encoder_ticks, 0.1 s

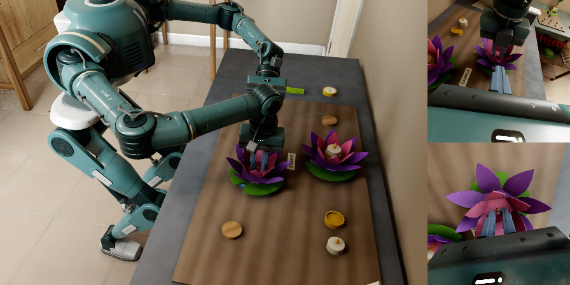R joints 84 42 -83 81 -94 93 124, 537 -254 800, -1 0 -100, -100 -7 1, 16. L joints 83 14 -87 74 -59 41 -44, 529 -140 874, 4 -85 -52, -100 -5 1, 0. Torso joints 245. Base. Camera 581 -957 1472, -17 74 -65, 97 22 -1
3007,2529,1102,2966,976,3106,3460,16,2997,2211,1062,2894,1371,2513,1544,0,245,0,0,2048

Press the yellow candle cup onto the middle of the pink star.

3005,2528,1101,2966,975,3104,3459,16,3071,2280,985,2994,1341,2478,1698,0,247,0,0,2048
